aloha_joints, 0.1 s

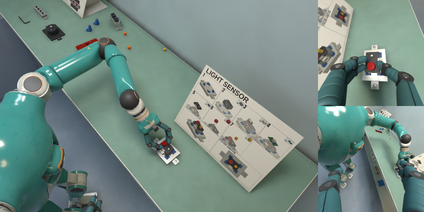R joints 46 69 32 121 143 -97 36, 299 -229 258, -15 85 -51, 85 37 37, 126, tips 0 -75 146, 12 74 147, -12 74 147. L joints 98 67 -65 119 -116 61 -67, 562 72 66, 52 -38 -76, -78 -57 -25, 22, tips 0 21 145, 12 -17 145, -12 -20 147. Torso joints 395. Base. Camera 517 -367 956, 3 57 -82, 100 -5 0
[1.718, 1.168, -1.137, 2.085, -2.032, 1.059, -1.161, 0.17, 0.000, 0.021, 0.145, 0.012, -0.017, 0.145, -0.012, -0.020, 0.147, 0.795, 1.212, 0.563, 2.109, 2.504, -1.695, 0.627, 1.00, 0.000, -0.075, 0.146, 0.012, 0.074, 0.147, -0.012, 0.074, 0.147, 0.395, 0.000, 0.000, 0.000]

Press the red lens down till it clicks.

[1.718, 1.168, -1.137, 2.085, -2.032, 1.059, -1.161, 0.19, 0.000, 0.020, 0.145, 0.012, -0.020, 0.146, -0.012, -0.021, 0.146, 0.795, 1.212, 0.563, 2.109, 2.504, -1.695, 0.627, 1.00, 0.000, -0.075, 0.146, 0.012, 0.074, 0.147, -0.012, 0.074, 0.147, 0.395, 0.000, 0.000, 0.000]
